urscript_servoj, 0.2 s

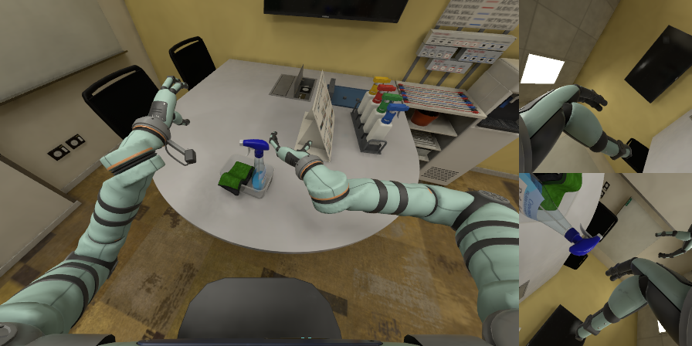R joints 53 52 -62 133 6 -77 17, 498 -92 327, 96 -26 -11, 26 97 0, 81, tips 13 -11 103, 18 89 104, 3 90 105. L joints 29 31 -12 136 13 -72 57, 518 187 427, 86 -8 -50, -50 5 -87, 70, tips 13 2 104, 18 -81 105, 3 -81 105. Torso joints 285. Base. Head 0 47. Camera 115 0 657, 62 0 -78, 0 -100 0
servoj([0.9237, 0.9019, -1.0838, 2.3215, 0.0989, -1.3450, 0.2967]) # right
rq_move(0) # right
set_thumb([0.013, -0.011, 0.103]) # right
set_index([0.018, 0.089, 0.104]) # right
set_middle([0.003, 0.090, 0.105]) # right
servoj([0.5005, 0.5456, -0.2024, 2.3756, 0.2326, -1.2607, 0.9984]) # left
rq_move(32) # left
set_thumb([0.013, 0.002, 0.104]) # left
set_index([0.018, -0.081, 0.105]) # left
set_middle([0.003, -0.081, 0.105]) # left
set_torso([0.285])
set_base([0.000, 0.000, 0.0000])
set_head([0.0009, 0.8134])

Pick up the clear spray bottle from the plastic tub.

servoj([0.9033, 0.7784, -1.1911, 2.2360, -0.0585, -1.2685, 0.2957]) # right
set_index([0.018, 0.089, 0.105]) # right
set_middle([0.004, 0.089, 0.105]) # right
servoj([0.5018, 0.5464, -0.2012, 2.3760, 0.2346, -1.2608, 0.9983]) # left
set_middle([0.003, -0.080, 0.105]) # left
